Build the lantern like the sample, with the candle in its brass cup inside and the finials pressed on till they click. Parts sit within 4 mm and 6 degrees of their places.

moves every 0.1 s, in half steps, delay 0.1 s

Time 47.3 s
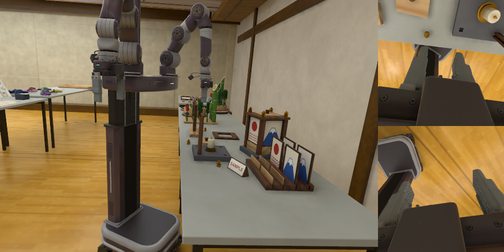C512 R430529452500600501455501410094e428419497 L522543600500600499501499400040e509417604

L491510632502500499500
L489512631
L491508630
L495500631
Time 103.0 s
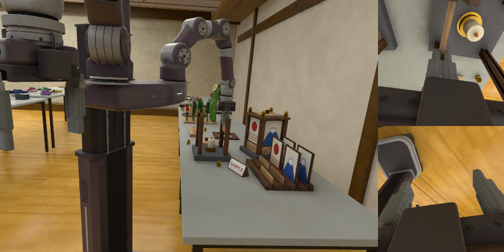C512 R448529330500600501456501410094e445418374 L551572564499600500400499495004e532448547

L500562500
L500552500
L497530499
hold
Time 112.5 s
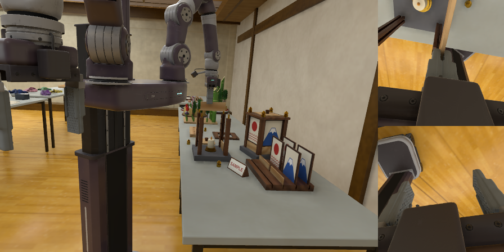C512 R448529330500600501456501410094e445418374 L525538540500600500506500400004e506416523

L513500505
L524504509
L521510508
L511514504
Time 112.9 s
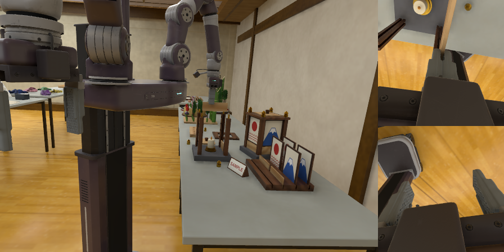C512 R447529329500600501456501410094e445418374 L528538540500600500506500400004e508416524

L504510503
hold
hold
hold
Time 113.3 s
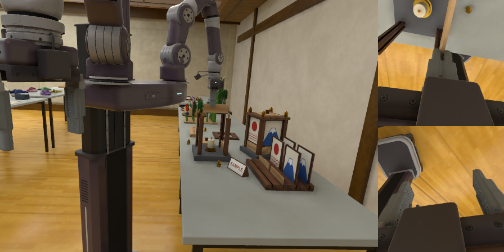C512 R448529330500600501456501410094e445418374 L529540541500600500506500400004e510418525

L500500500
L500504500
L500508500
L500508500
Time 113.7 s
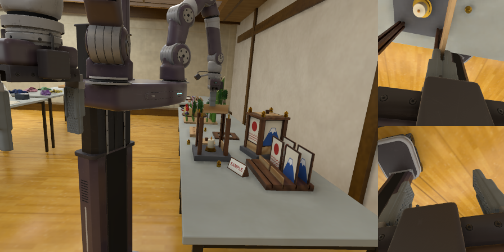C512 R448529330500600501456501410094e445418374 L529541541500600500506500400004e510418525

L500508500
L498510501
L498510501
L501508502
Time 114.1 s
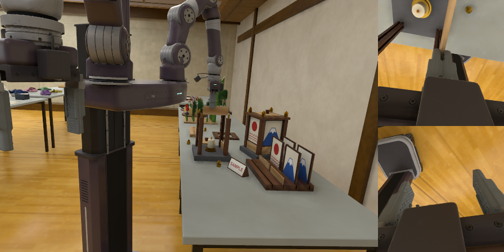C512 R448529330500600501456501410094e445418374 L529543541500600500506500400004e512420526

L501508502
L500510500
L498510501
L498508501
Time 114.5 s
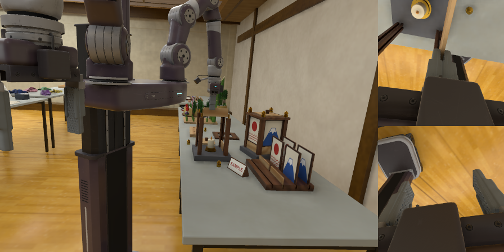C512 R448529330500600501456501410094e445418374 L529545541500600500506500400004e514421528

L500508500
L500506500
L501506502
L501508502
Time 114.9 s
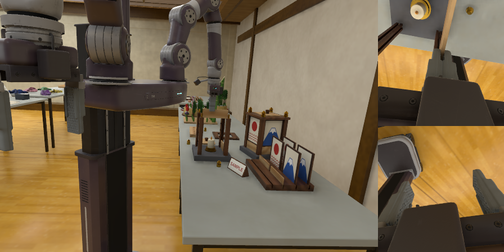C512 R448529330500600501456501410094e445418374 L529547541500600500506500400004e515423529

L498508501
L498504501
hold
hold
L500522500
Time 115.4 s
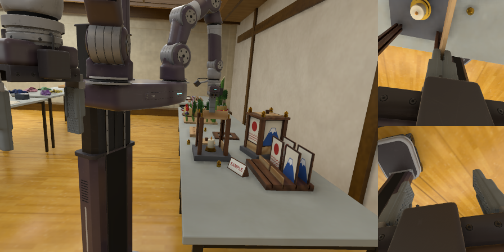C512 R448529330500600501456501410094e445418374 L529549541500600500506500400004e516424530

L500546500
L501562502
L502566504
L501570502502500499500
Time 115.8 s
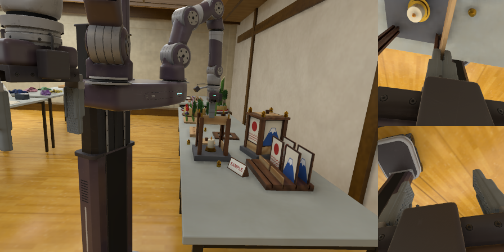C512 R448529329500600501456501410094e445418374 L529557541500600499506500400004e522431534

L498570501
L498568501
L500566500
L500562500
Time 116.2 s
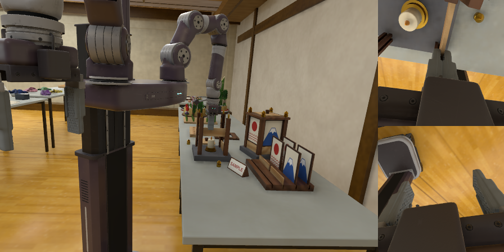C512 R448529330500600501456501410094e445418374 L529573541500600500506500400004e529446541

L498554501
L498530501
hold
hold
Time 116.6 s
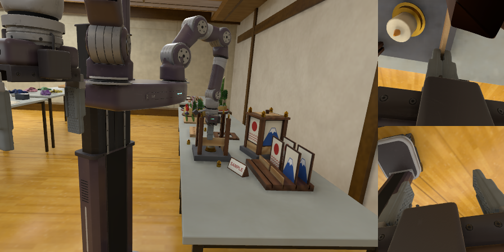C512 R448529330500600501456501410094e445418374 L529585541500600500506500400004e533458544

hold
hold
hold
L500502500
L500506500
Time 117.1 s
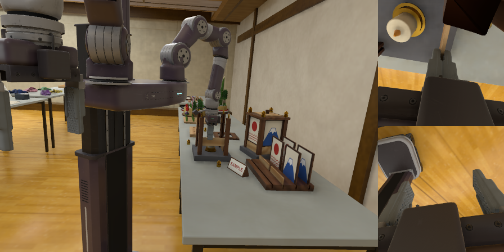C512 R448529330500600501456501410094e445418374 L529585541500600500506500400004e533458544

L498508501
L498508501
L500508500
L500510500
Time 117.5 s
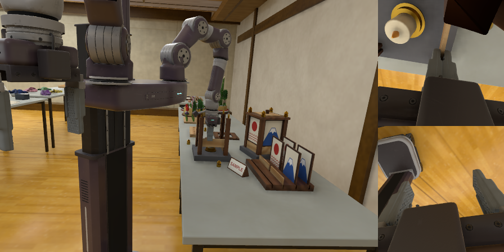C512 R448529330500600501456501410094e445418374 L529586541500600500506500400004e533459544

L500510500
L498508501
L498508501
L500508500
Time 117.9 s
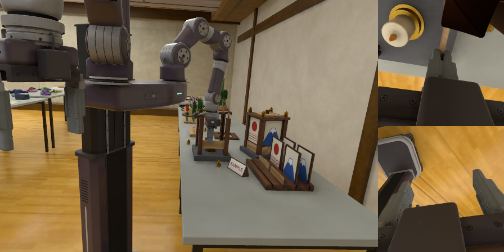C512 R448529330500600501456501410094e445418374 L529589541500600500506500400004e534462545

L500508500
L498508501
L498506501
hold
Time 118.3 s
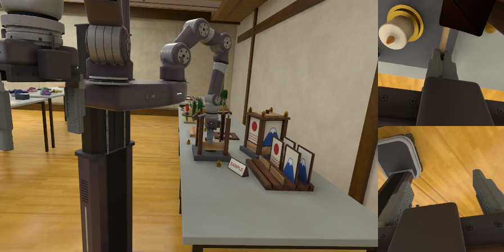C512 R448529330500600501456501410094e445418374 L529591541500600500506500400004e535464545

hold
L500500500500500500514
hold
hold
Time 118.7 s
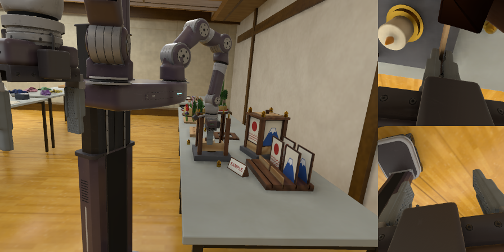C512 R448529330500600501456501410094e445418374 L529591541500600500506500400018e535464545

hold
hold
hold
hold
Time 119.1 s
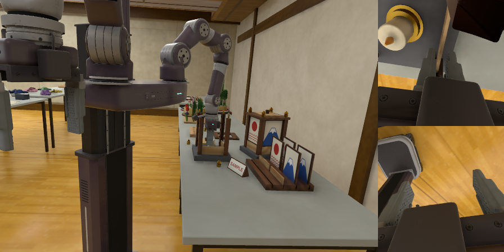C512 R448529330500600501456501410094e445418374 L529591541500600500506500400018e535464545

hold
L498472501
L498440501
L499410498
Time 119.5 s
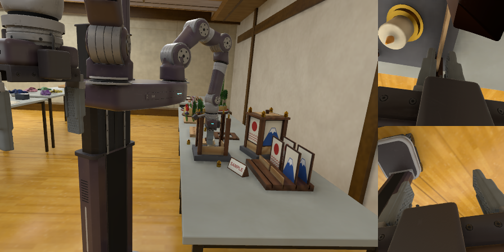C512 R448529330500600501456501410094e445418374 L529589541500600500506500400018e534462545

L499392498
L499384498
Re500502500 L502388499500502500503e461392465
Re500502500 L515418491498508501500e493422475
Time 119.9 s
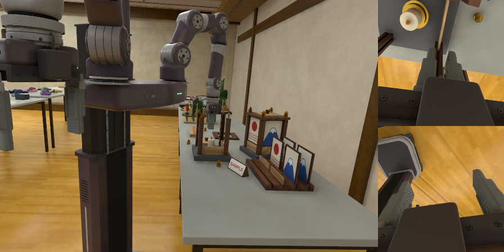C512 R448529330500600501456501410094e445418374 L529567541500600501506501400018e526440538

L532454483499518503500
L541470479499522503500
L544472477500522500500
L562482462500534500500
